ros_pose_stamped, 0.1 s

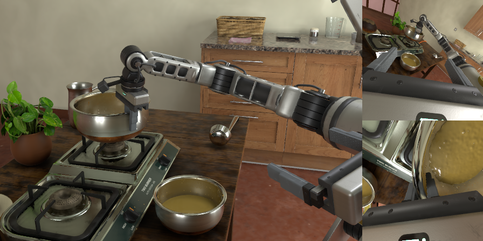R 396 -596 189, 1 -16 -99, 9 -98 16, 16. L 407 56 373, -7 -100 -7, -96 5 26, 110. Camera 818 375 614, -49 -79 -36, -85 52 1
right_pose: {position: {x: 0.3964, y: -0.5956, z: 0.1891}, orientation: {x: 0.996, y: 0.045, z: 0.003, w: 0.082}}
right_gripper: {position: 0.0162}
left_pose: {position: {x: 0.4072, y: 0.0558, z: 0.3734}, orientation: {x: 0.565, y: -0.465, z: 0.395, w: 0.555}}
left_gripper: {position: 0.1100}

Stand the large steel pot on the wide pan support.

right_pose: {position: {x: 0.3987, y: -0.5989, z: 0.1840}, orientation: {x: 0.994, y: 0.045, z: 0.007, w: 0.102}}
right_gripper: {position: 0.0000}
left_pose: {position: {x: 0.4067, y: 0.0568, z: 0.3736}, orientation: {x: 0.565, y: -0.465, z: 0.396, w: 0.555}}
